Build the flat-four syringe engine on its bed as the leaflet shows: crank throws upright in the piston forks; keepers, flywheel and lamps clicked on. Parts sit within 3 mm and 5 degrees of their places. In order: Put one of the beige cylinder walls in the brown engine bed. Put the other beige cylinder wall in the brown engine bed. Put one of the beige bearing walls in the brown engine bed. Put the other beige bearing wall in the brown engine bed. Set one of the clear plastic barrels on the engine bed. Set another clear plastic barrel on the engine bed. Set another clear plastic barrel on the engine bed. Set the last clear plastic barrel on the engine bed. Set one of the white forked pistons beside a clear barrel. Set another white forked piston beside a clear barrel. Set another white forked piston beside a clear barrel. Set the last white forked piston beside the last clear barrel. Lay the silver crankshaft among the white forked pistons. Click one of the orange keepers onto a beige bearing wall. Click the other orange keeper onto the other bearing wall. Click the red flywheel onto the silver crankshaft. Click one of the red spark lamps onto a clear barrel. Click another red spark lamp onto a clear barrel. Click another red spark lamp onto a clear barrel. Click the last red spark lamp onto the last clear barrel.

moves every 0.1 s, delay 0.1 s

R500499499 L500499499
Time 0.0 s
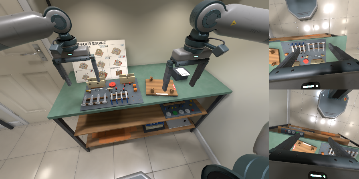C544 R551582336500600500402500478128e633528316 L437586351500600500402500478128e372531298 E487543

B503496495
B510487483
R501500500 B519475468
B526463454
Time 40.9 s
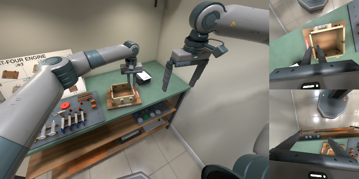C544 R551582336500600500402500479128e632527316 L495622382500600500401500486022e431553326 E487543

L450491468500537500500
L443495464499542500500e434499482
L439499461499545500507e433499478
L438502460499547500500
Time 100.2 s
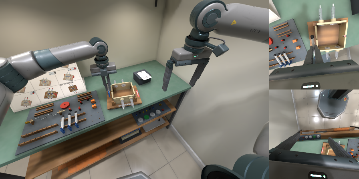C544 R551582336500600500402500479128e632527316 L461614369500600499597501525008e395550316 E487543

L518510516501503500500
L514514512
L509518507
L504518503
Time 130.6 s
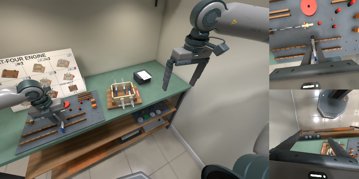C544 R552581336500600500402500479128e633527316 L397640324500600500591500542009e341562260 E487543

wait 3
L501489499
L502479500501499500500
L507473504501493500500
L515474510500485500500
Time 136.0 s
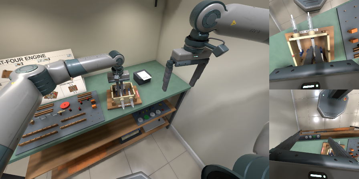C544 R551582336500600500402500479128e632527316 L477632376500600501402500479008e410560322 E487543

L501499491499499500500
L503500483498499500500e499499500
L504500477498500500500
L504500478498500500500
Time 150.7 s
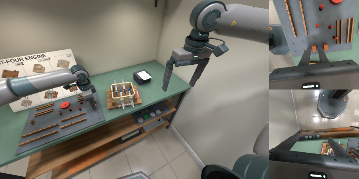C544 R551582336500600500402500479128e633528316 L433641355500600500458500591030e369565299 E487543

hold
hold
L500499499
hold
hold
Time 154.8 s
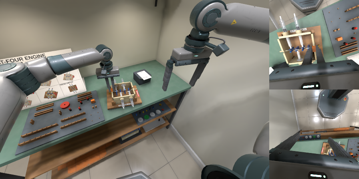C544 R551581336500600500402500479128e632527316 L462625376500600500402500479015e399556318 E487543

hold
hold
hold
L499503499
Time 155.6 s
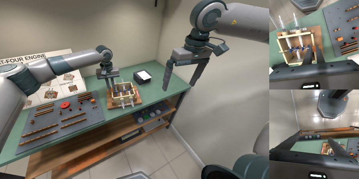C544 R551581336500600500402500479128e632527316 L462626377500600501402500479015e399557319 E487543

L499513499
L499509499e501502500
L499505499
L499500499
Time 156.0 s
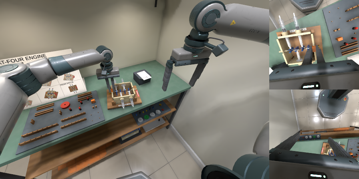C544 R551582337500600500402500479128e632528317 L462626377500600500402500479015e399557319 E487543

L500496499
L500495499
L500495498
hold
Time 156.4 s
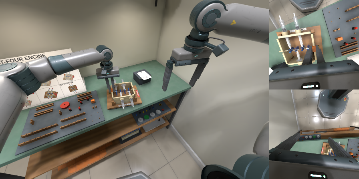C544 R551582336500600500402500479128e632527316 L462625376500600499402500479015e399556318 E487543

hold
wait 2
L499502499
L499505499
hold
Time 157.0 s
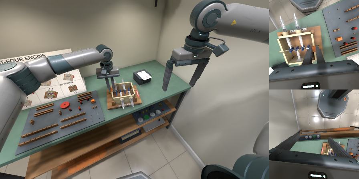C544 R551581336500600500402500479128e632527316 L462625376500600500402500479015e399556318 E487543

L499502499500500500510
L500501499500500500509
L500498499
L499488499
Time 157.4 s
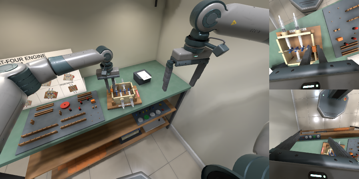C544 R551582336500600500402500479128e632527316 L462626376500600500402500479024e399557318 E487543

L498478498500501500500
L494475497500505500500
L489480495500512500500
L481487494500520500500
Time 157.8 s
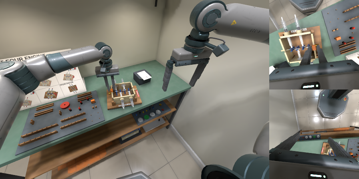C544 R551582336500600500402500479128e632527316 L462621376500600500402500481024e399554318 E487543

L475493492500527500500
L468499489500535500500e473499486
L463504487500541500500
L459508486500546500500
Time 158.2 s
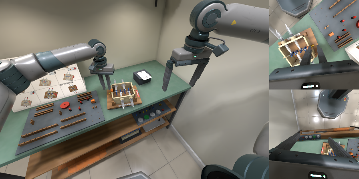C544 R551582336500600500402500479128e632527316 L454618374500600500401500511024e392552315 E487543

L458513486500547500506
L459516487500546500500
L462518487500543500500
L468519489500537500500e479509485
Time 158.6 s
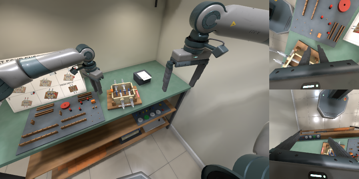C544 R551582336500600500402500479128e633528316 L440623370500600500421500562030e380556308 E487543

L474520491500530500500
L481520493500522500500
L487519495500515500500
L492513497
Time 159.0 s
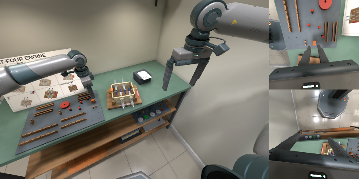C544 R552581336500600500402500479128e633527316 L430629367500600500452500588030e373558303 E487543

hold
hold
hold
L500508499
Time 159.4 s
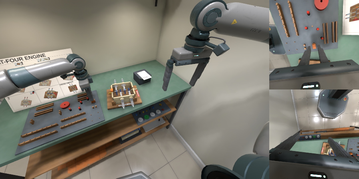C544 R552581336500600500402500479128e633527316 L428632366500600500458500591030e372560302 E487543

L501516499500501500500
L501521499
L500518499
L500513499
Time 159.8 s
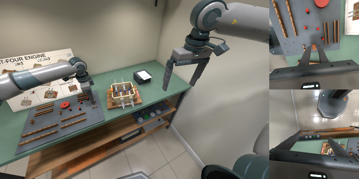C544 R552581336500600500402500479128e633527316 L428638366500600500458500591030e372562302 E487543

L500507499
L500503499
hold
hold
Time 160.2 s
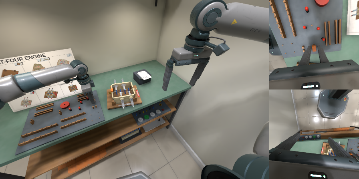C544 R551581336500600500402500479128e633527316 L428641366500600500458500591030e373565302 E487543

L499499499500500500470
hold
hold
L500499499
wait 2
L500487499
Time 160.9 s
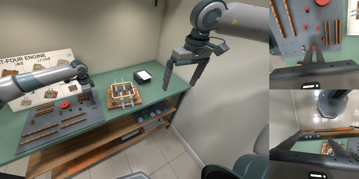C544 R552581336500600500402500479128e633527316 L428641366500600500458500591015e373565302 E487543

L501474499500499500500
L504464500500497500500
L509463501500494500500e507478507
L517465503500491500500e513480511
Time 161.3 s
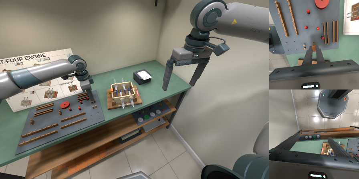C544 R552581336500600500402500479128e633527316 L429632366500600500456500590015e372561302 E487543

L523467505500487500500
L531470507500483500500
L536473509500480500500
L544477511500476500500
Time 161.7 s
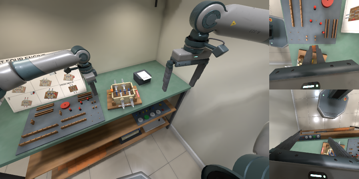C544 R551582336500600500402500479128e633528316 L438622368500600500442500581015e377555306 E487543

L551479513500472500500
L558483514500468500500e548488526
L562486515501466500500
L566491516501463500500
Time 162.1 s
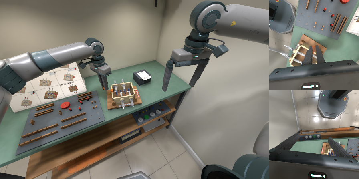C544 R551582336500600500402500479128e633528316 L456616373500600499418500557015e391552314 E487543

L569495517501461500500
L569500517501461500500
L565504516501464500500e566501516
L557508514501468500500
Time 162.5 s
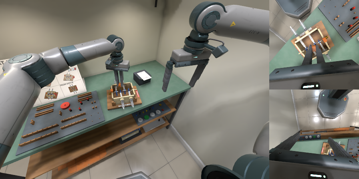C544 R551582336500600500402500479128e632528316 L480615379499600499401500513015e413550323 E487543

L547511512501473499500
L534513509501480499500
L521515505501487499500
L510510502
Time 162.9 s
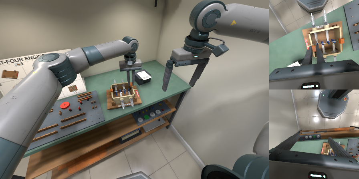C544 R551582336500600500402500479128e632527316 L496618383500600499402500482015e432551326 E487543

hold
hold
hold
L499501499
L499503499
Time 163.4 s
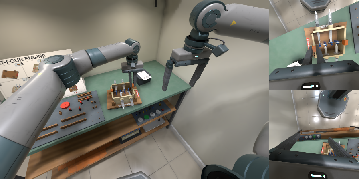C544 R551582336500600500402500479128e632527316 L498620384500600500402500479015e435553326 E487543

L499506499
L499508499
L500509499
L500509499
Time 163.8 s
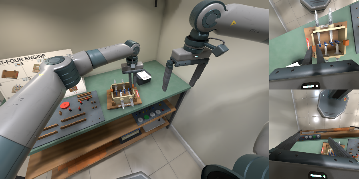C544 R551582336500600500402500479128e632527316 L498622384500600500402500479015e435554326 E487543

L499506498
L499504498
L499502498500499500500
hold
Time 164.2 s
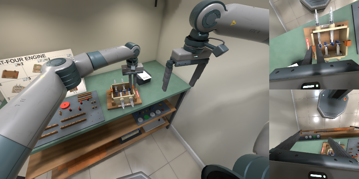C544 R551582336500600500402500479128e632527316 L498625384500600500402500479015e435556326 E487543

hold
L499502498
L499507499
L499512499
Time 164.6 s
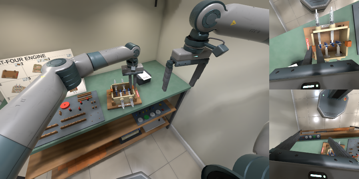C544 R551582336500600500402500479128e632527316 L498625384500600500402500478015e435556326 E487543

L499514499
L499515499
L500513499
L499509499
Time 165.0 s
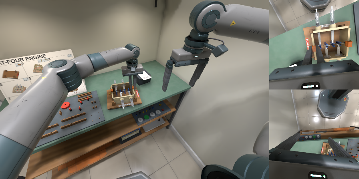C544 R551582336500600500402500479128e632528317 L498626385500600500402500478015e435557327 E487543

L499504499e501499500
L499500499
L499496498
L499495498
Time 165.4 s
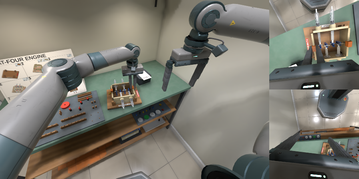C544 R551582337500600500402500479128e632528316 L498626384500600500402500478015e435556327 E487543

hold
hold
hold
L500498499
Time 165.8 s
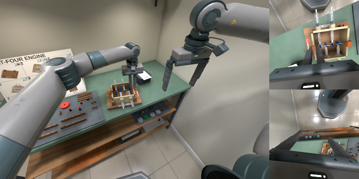C544 R551581336500600500402500478128e632527316 L498625384500600500402500478015e435555326 E487543

R497500499
R486503500501498502500 L500501499
R470508502502495505500 L499504499
R451514505503491508500 L499505499
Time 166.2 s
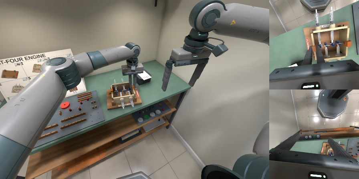C544 R550582336499600500402499478128e631527317 L498625384500600500402500478015e435555326 E487543

R435518507504489510500e467502530 L499503499500500500510
R425521509505487511500e461503534 L499501499500500500509
R421522509506486512500e456507535 L499499499
R420523509506486513500e454513534 L499489498
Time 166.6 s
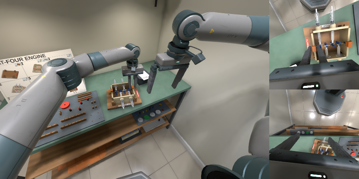C544 R530588339489599504406491466128e621528326 L498627384500600499402500478025e435556326 E487543

R419523508507486513460e453517533 L498479498
R419522508508486513460e452517530 L490474498
R419522508508487513460 L477475498
R419522509509487513473 L458477498
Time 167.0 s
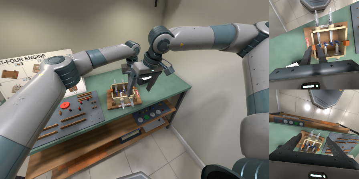C544 R503597343474596508415482450095e604532338 L497622384500600500402500478024e434553326 E487543

R418523509509487513500 L442478497
R418523509510487512500e447527521 L429479497e443490488
R419523509511487512500e446528517 L423480496e440490485
R420522509511488512500e446529514 L421482496e442491482
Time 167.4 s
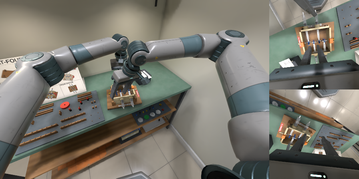C544 R475605347460591512428476435068e586540347 L480614384500600500402500478024e419549324 E487543

R420522508512488512500e446533511 L421484495e445494480
R420522509512489512500e445534508 L421485496e449494478
R420523509513489512500 L420485496
R420523510513489511500 L420486497
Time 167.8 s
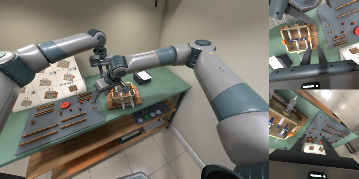C544 R447613350446583516441477422068e566550352 L452608383500600500402500478024e398546317 E487543

R420523510513489511500 L420486497
R420522510514490511500 L420487497
R421522510514491511500 L421487496e468494477
R424522509515491511500 L421488496
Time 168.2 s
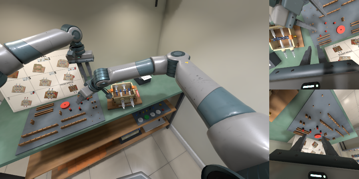C544 R419622354434573519455483412068e547562351 L424604383500600500402500478024e383545308 E487543

R428521509514492510500 L421487496
R437518508513493509500 L424488497
R446515507511495508500 L428489497
R460511506509496507500 L438491497
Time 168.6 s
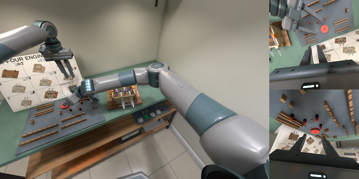C544 R396629357425563522465492407068e527573346 L399600382501600500402501478024e373543301 E487543

R472507505507498505500 L448492497e495497494
R485503504504499503500 L461493498e499496497
L471494498
L484496499
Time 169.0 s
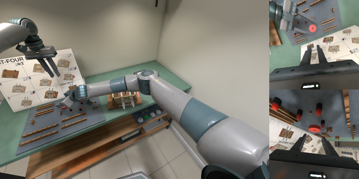C544 R381633360420555524470499404068e518579342 L376597382501600500402501478024e369542297 E487543

R501499499
L500499499
hold
hold
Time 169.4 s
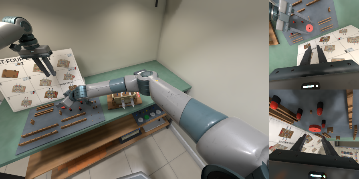C544 R380633360420555525470500404068e518579342 L371596382500600500402500478024e369541297 E487543

hold
hold
R502498499 L503499499
R502497498
L503498499
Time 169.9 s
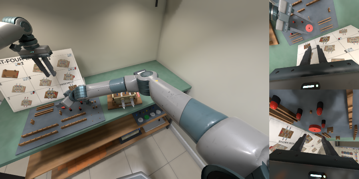C544 R380633360420555525470500404068e518580342 L371597382500600500402500478024e369541297 E487543

hold
L502498499
hold
hold
R503508500
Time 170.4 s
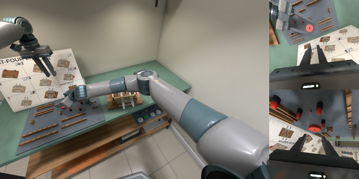C544 R381633360420555525470500405068e518579342 L372596382500600500402500478024e369541297 E487543

R503517500
R503522500
R502519500501500500500
R502513500
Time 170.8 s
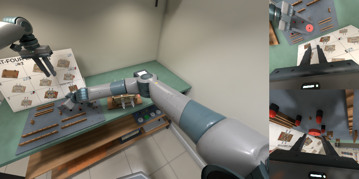C544 R381639360420555525470500404068e518583341 L372596382500600500402500478024e369541297 E487543

R501507499
R501502499
hold
hold
